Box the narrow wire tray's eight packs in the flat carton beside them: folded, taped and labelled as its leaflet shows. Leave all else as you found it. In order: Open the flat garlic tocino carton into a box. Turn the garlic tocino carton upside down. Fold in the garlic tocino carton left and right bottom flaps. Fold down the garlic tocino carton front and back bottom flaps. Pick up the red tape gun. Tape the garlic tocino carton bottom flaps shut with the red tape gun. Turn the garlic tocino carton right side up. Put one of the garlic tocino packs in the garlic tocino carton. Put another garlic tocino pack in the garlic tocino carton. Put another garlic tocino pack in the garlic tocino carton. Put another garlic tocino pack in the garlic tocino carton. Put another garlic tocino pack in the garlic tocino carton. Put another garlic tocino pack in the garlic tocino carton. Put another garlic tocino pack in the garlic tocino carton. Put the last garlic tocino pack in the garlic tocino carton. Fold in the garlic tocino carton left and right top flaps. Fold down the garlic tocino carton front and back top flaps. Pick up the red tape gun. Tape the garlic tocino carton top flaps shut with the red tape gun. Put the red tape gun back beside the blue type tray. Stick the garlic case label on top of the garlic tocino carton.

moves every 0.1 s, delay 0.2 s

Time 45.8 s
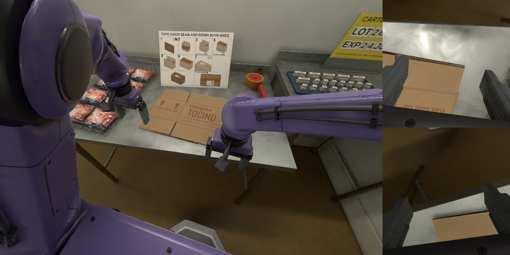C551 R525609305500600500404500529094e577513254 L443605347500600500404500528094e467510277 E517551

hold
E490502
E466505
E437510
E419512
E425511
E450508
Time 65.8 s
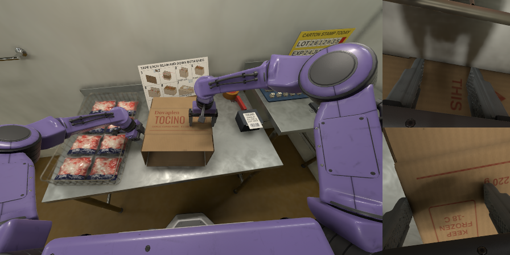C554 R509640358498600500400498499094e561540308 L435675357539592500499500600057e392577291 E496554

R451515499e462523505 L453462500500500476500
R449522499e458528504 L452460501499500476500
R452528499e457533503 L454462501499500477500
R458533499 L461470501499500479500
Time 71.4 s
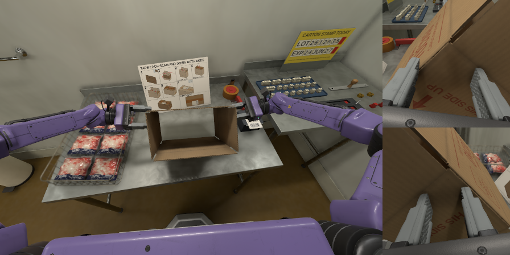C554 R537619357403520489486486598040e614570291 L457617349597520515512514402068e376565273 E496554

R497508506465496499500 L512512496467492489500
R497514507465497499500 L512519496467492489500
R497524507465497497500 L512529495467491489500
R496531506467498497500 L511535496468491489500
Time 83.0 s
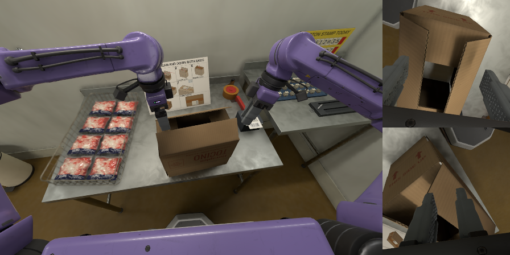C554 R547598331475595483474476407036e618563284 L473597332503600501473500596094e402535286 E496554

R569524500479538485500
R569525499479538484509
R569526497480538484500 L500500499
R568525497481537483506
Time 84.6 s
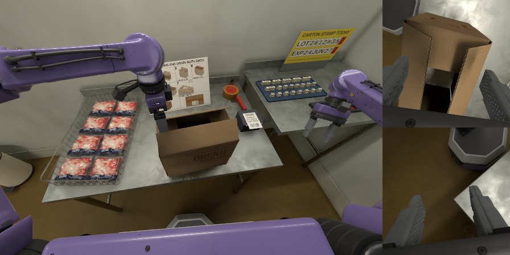C554 R622626329477582447408500539059e624568276 L472597331500600500473500596094e402534285 E496554

B497500500
B487500500
B473500500
B459500500
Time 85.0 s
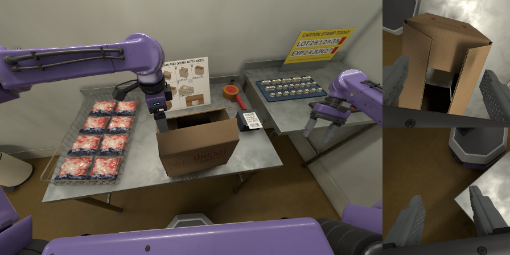C554 R622626329478582447408500539059e624568275 L472597331500600500473500596094e402534285 E496554

B447500500
B439500500
B435500500
B435500500
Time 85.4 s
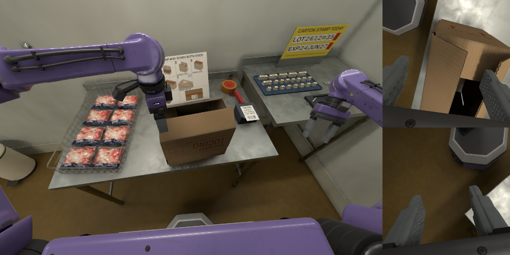C554 R622626329478582447408500539059e624568279 L472597331500600500473500596094e402534288 E496554

B438500500
B445500501
B455500501
B468500500
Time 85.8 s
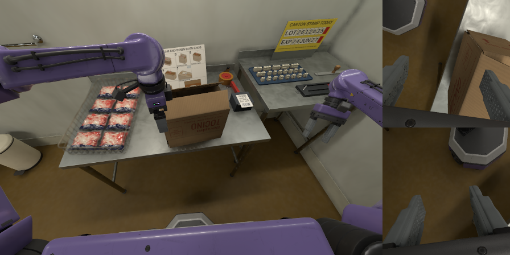C554 R622626329478582447408500539059e624568279 L472597331500600500473500596094e402534288 E496554

B483500500
B495500498
B500500493
B501500485
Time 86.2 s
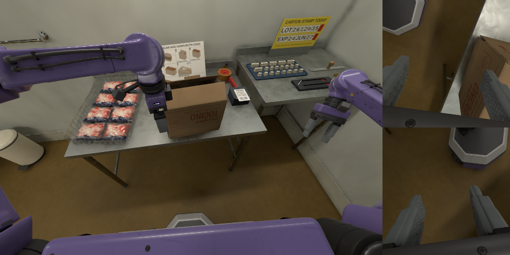C554 R622626330478582448408500539059e624568278 L472597331500600501473499596094e402534287 E496554

B500500476
B500500469
R502499497 B500500461
L501500500 B500500455
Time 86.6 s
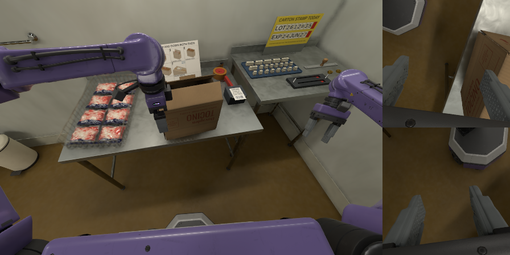C554 R622626329478582447408500539059e624568277 L472597331500600500473500596094e402534284 E496554

B500500448
B500500442
L501499499 B500500436
R501500498 B500500431
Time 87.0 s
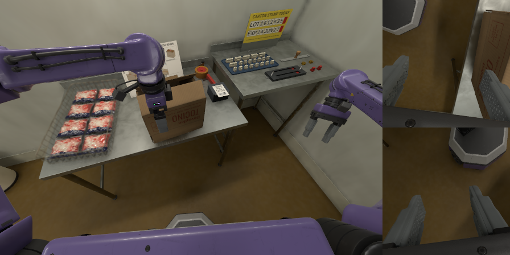C554 R622626329478582447408500539059e623568278 L473597331500600500473500596094e401534283 E496554

R501500498 B500500426
B500500421
B500500417
L500500500500501500500 B500500415
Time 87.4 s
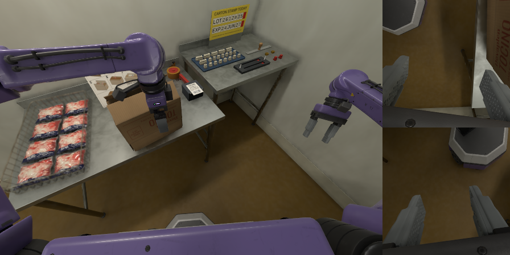C554 R622626329478582447408500539059e623568279 L473597331500600500473500596094e401534283 E496554

B500500413
B500500411
B500500409
R500500499 B500500409
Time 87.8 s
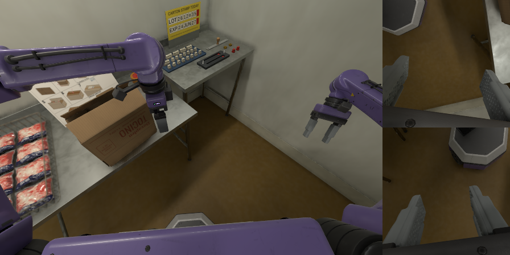C554 R622626329478582447408500539059e623568279 L473597331500600500474500597094e401534282 E496554

B500500409
B500500410
B500500412
B500500415
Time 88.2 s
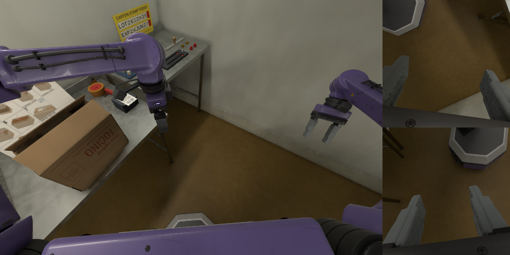C554 R622626328478582447408500539059e623568279 L473597331500600500474500597094e401534282 E496554

B500500418
B500500421
B500500426
B500500431
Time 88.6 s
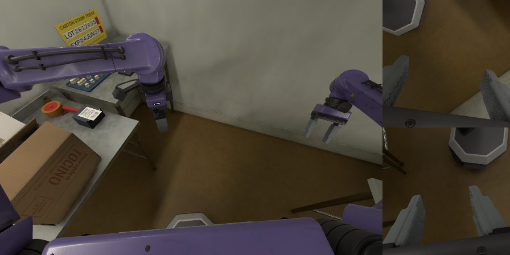C554 R622626328477582447408500539059e624568275 L473597331500600500474500597094e403534285 E496554

R499499500 B500500437
B500500442
B500500448
B500500455
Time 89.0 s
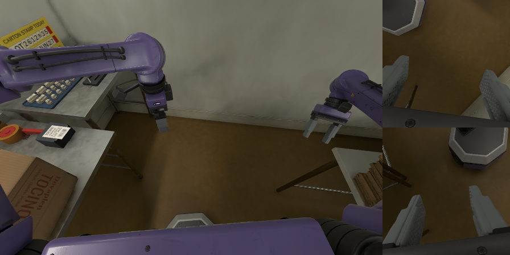C554 R622626328477582447408500539059e623568278 L473597331500600500474500597094e401534283 E496554

R499500501 B500500463
L499500500500499500500 B500500470
L498500500 B500500477
B500500485
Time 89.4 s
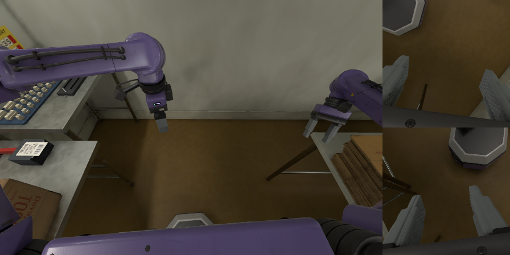C554 R622626329477582447408500539059e624568275 L473597331500600500474500597094e402534285 E496554

R498499501 L498500499 B500500493
B501500500
B503500507
B506500513
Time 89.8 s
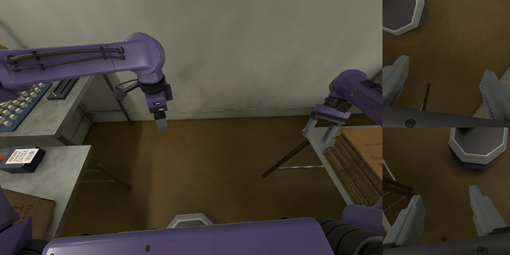C554 R622626329477582447408500539059e624568276 L472597331500600500473500596094e402534285 E496554

B508500519
B511500525
B514500531
R499500501 B517501536
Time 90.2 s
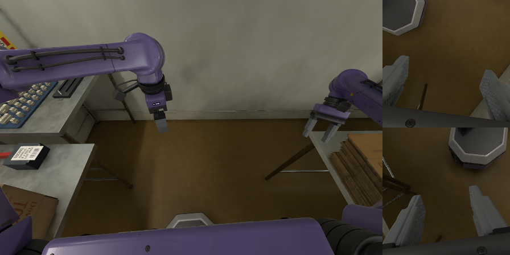C554 R622626329477582447408500539059e624568276 L472597331500600500473500596094e402534285 E496554

B519501541
L498500501 B521501546
R499500501 B523501550
B525501555
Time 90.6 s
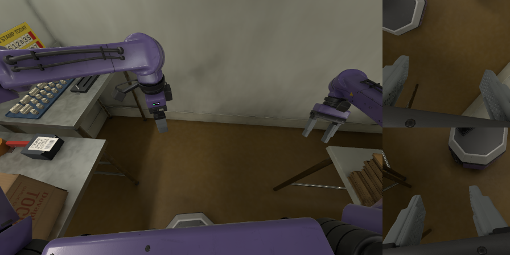C554 R622626329477582447408500539059e625568273 L472597331500600500473500596094e403534286 E496554

B528502560
B530502565
B532502568
R498500501 B533502571
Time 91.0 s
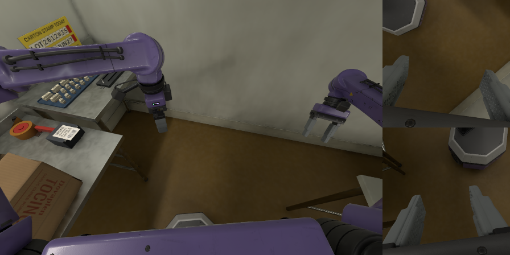C554 R621626329477582447408500539059e624568276 L472597331500600500473500596094e402534285 E496554

B535502575
L499500499 B537503580
B538503582
R498499501 B539503585
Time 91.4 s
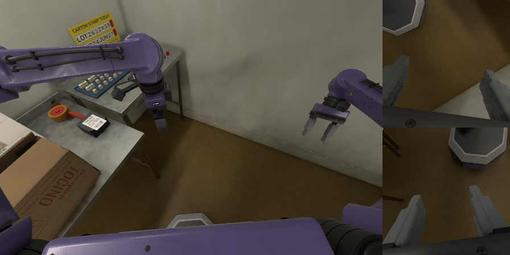C554 R621626329477582447408500539059e625568271 L472597331500600500473500596094e404534286 E496554

B540503585
R499499500 B541504589
B542504590
B542504591
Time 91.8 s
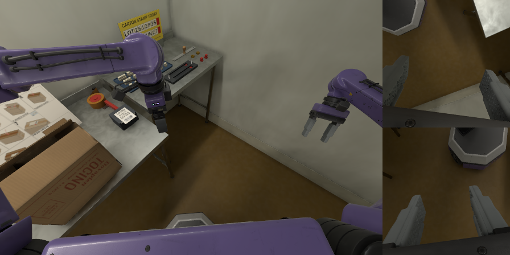C554 R621626329477582447408500539059e625568270 L472597331500600500473500596094e404534286 E496554

B542504590
B542504592
B543504591
B543504591
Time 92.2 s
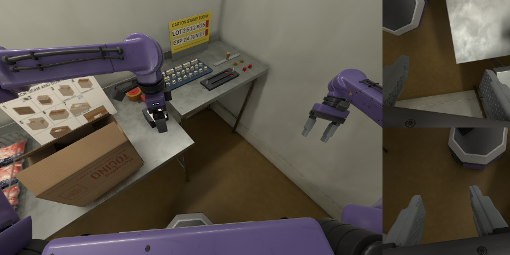C554 R621626330477582447408500539059e625568270 L472597330500600500473500596094e404534286 E496554

B542504591
B542504589
B541504587
B540504586
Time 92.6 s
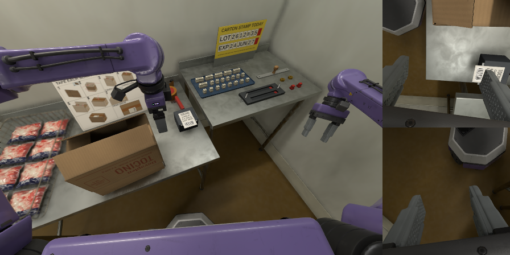C554 R621626329477582447408500539059e625568270 L472597330500600500473500596094e404534285 E496554

B539504584
B538504581
B537504578
B535503575
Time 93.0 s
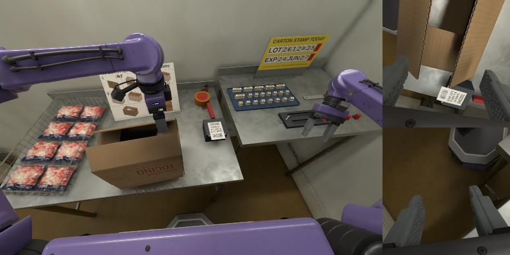C554 R621626330478582447408500539059e625568271 L472597331500600500473500596094e404534286 E496554

B533503570
B532503567
R500499498 B530503564
B528503557
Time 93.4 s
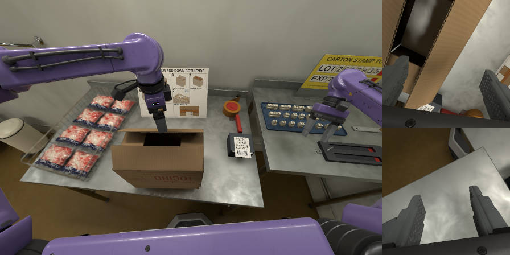C554 R621626329478582447408500539059e625568271 L472597330500600500473500596094e404534285 E496554

B525502552
B524502547
R501500498 B521502542
B519502538
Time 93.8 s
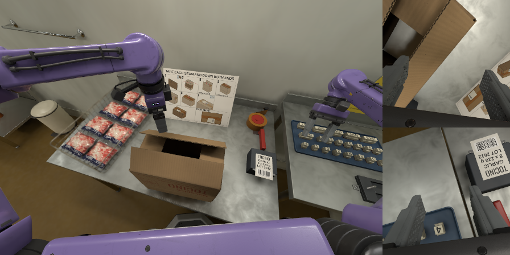C554 R621626329478582447408500539059e625568272 L472597330500600500473500596094e403534285 E496554

L501500500 B516502532
B514501528
B511501522
R501499498 B509501518
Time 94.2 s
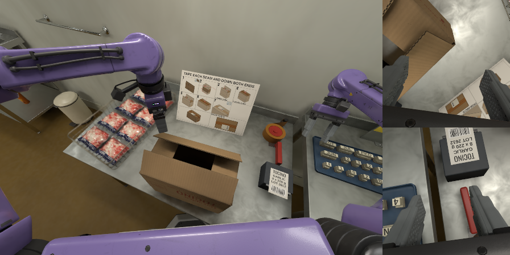C554 R622626329478582447408500539059e624568276 L472597330500600500473500596094e402534285 E496554

B506501514
R501499498 B504501509
hold
hold
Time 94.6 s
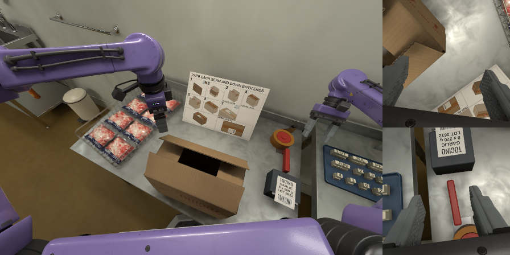C554 R622626329478582447408500539059e624568275 L472597331500600500473500596094e403534285 E496554

hold
hold
L500500500
hold
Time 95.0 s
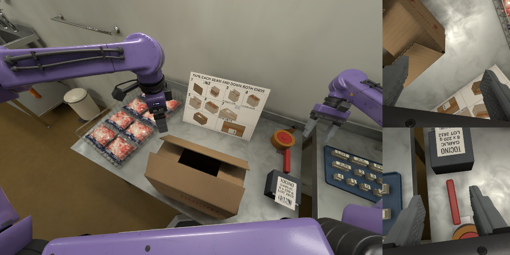C554 R622626329478582447408500539059e624568276 L472597331500600500473500596094e402534285 E496554

hold
hold
hold
R501526501 B500500500
R501553502
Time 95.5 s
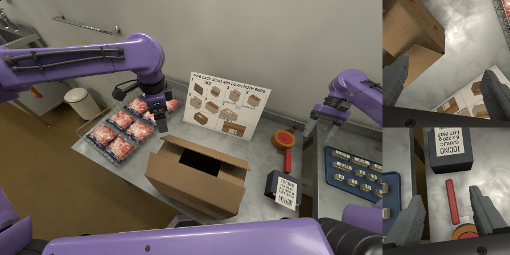C554 R622626329478582447408500539059e624568276 L472597331500600500473500596094e403534285 E496554

R502576503500499500500
R503583504
R503585503e484534524
R502581502
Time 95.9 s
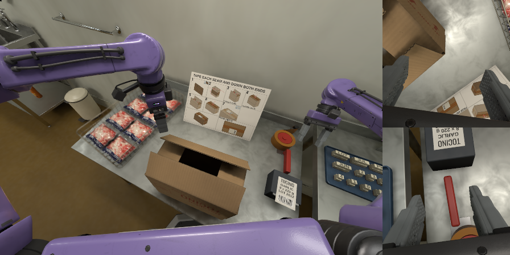C554 R622639330477581447408500539059e623571279 L472597331500600500473500596094e403534285 E496554

R501558500
R501532500
hold
R500502500
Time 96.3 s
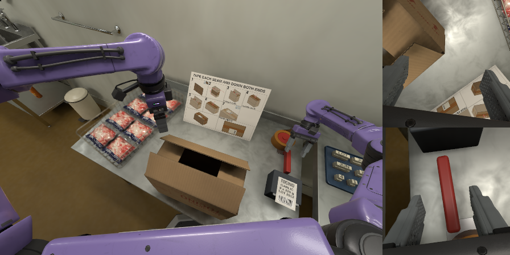C554 R623664330478581446408500538059e617582287 L472597331500600500473500596094e402534285 E496554

hold
hold
hold
R500520500
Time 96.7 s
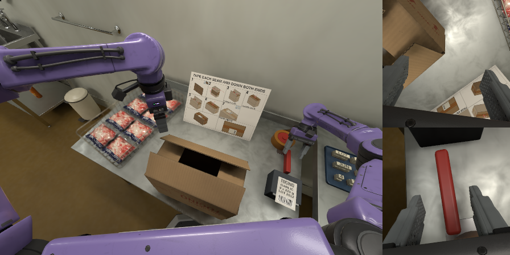C554 R623667330478582447408500538059e616583288 L472597331500600500473500596094e403534285 E496554

R500537500
R500544499
R500535500
R500520500
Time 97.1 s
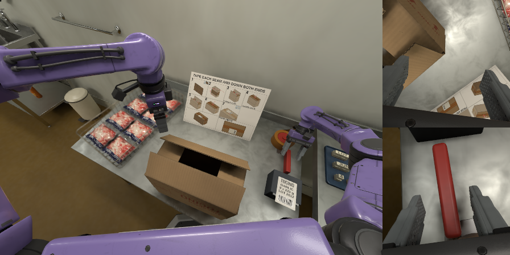C554 R623672331478582447408500538059e614586290 L472597331500600500473500596094e403534285 E496554

R500508500501500499460
R500502500501500500460
R500500500500500500460
R500500500500500500470
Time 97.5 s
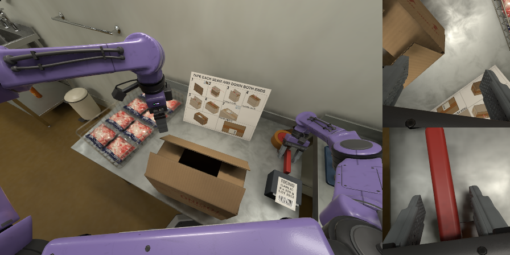C554 R623681330478582447408500538045e609592292 L472597331500600500473500596094e402534285 E496554

hold
hold
R500498500
R500490500
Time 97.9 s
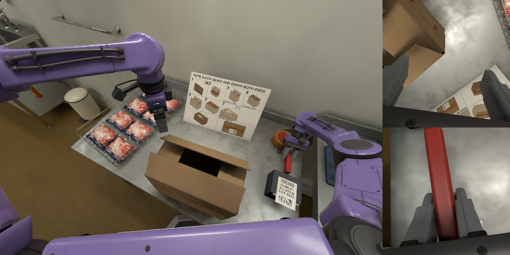C554 R623681330478582447407500538026e609592292 L472597331500600500473500596094e403534285 E496554

R500478500
R500458501
R500439501e527465478
R500426501e527463474
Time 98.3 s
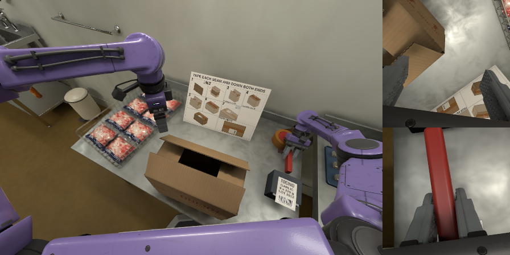C554 R623677330478581446408500538026e610590291 L472597331500600500473500596094e402534285 E496554

R500422500e524467474
R500421500
R499422500
R499422501
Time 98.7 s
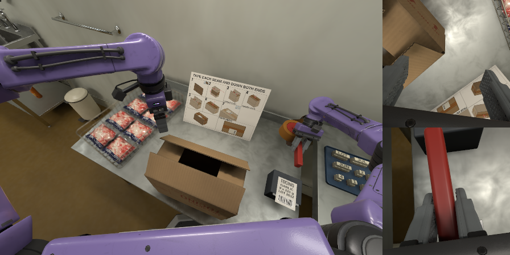C554 R623655330478582447408500538026e619579284 L472597331500600500473500596094e402534285 E496554

R500426500
R500446500
hold
hold
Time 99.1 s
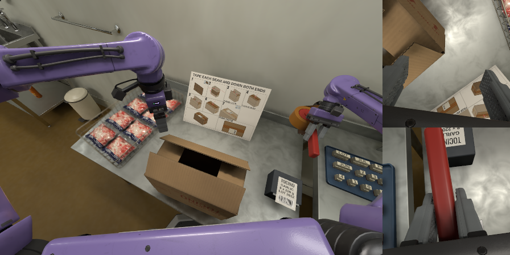C554 R623630330478582447408500538026e623569278 L472597331500600500473500596094e402534285 E496554

R500497501
hold
hold
hold
